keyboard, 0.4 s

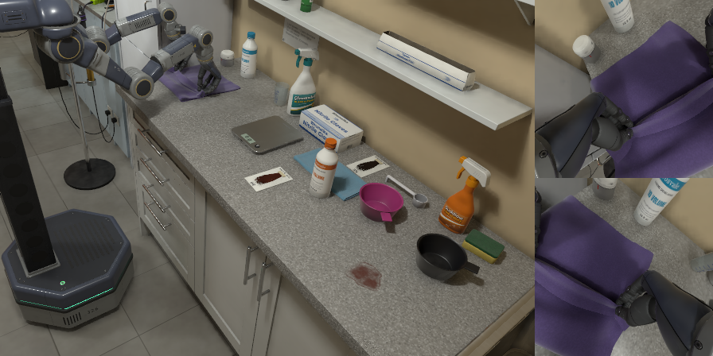R -174 860 1632, -35 92 -16, 74 38 55, 0, tips 15 37 125, 21 51 126, 5 50 125, -13 47 122, -28 49 109. L -294 860 1793, -25 92 -29, -74 -37 -55, 0, tips 17 -36 124, 24 -49 125, 4 -47 125, -12 -47 122, -28 -49 109. Base. Camera 1797, 6 62 78, 99 -10 0

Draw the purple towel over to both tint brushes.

R> z19 thumb -2 -29 9 index 1 25 4 middle -1 16 2 ring 1 11 -1 little 0 11 0 L> z19 thumb -3 26 9 index 1 -26 5 middle 0 -18 3 ring 0 -11 -1 little 1 -10 -1
